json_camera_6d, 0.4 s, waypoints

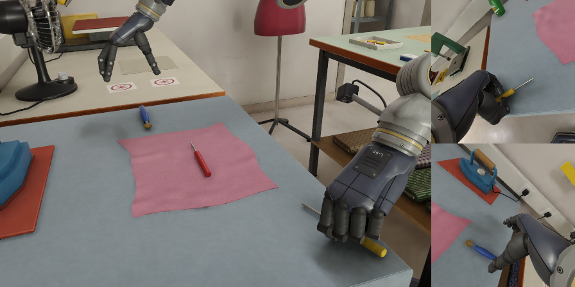R -200 -167 838, 4 89 45, -95 18 -27, 96, tips 15 -12 123, 21 106 124, 4 106 125, -13 107 122, -28 104 102. L 182 130 495, 5 89 45, 82 -29 49, 1, tips 18 -35 105, 19 -56 107, 6 -44 71, -10 -40 63, -21 -39 57. Camera 346, -4 -89 -45
{"right": {"position": [-0.200, -0.167, 0.838], "rotation": [0.321, 0.416, -0.851, -0.946, 0.179, -0.270], "gripper": 0.096, "thumb": [0.015, -0.012, 0.123], "index": [0.021, 0.106, 0.124], "middle": [0.004, 0.106, 0.125], "ring": [-0.013, 0.107, 0.122], "little": [-0.028, 0.104, 0.102]}, "left": {"position": [0.182, 0.130, 0.495], "rotation": [-0.570, -0.349, 0.744, 0.820, -0.293, 0.491], "gripper": 0.001, "thumb": [0.018, -0.035, 0.105], "index": [0.019, -0.056, 0.107], "middle": [0.006, -0.044, 0.071], "ring": [-0.010, -0.040, 0.063], "little": [-0.021, -0.039, 0.057]}}

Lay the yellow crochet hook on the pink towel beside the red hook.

{"right": {"position": [-0.200, -0.167, 0.838], "rotation": [0.321, 0.416, -0.851, -0.946, 0.179, -0.270], "gripper": 0.096, "thumb": [0.015, -0.012, 0.123], "index": [0.021, 0.106, 0.124], "middle": [0.004, 0.106, 0.125], "ring": [-0.013, 0.107, 0.122], "little": [-0.028, 0.104, 0.102]}, "left": {"position": [0.180, 0.104, 0.482], "rotation": [-0.570, -0.349, 0.744, 0.820, -0.291, 0.492], "gripper": 0.000, "thumb": [0.018, -0.037, 0.104], "index": [0.020, -0.054, 0.105], "middle": [0.007, -0.044, 0.066], "ring": [-0.010, -0.040, 0.059], "little": [-0.020, -0.039, 0.054]}}
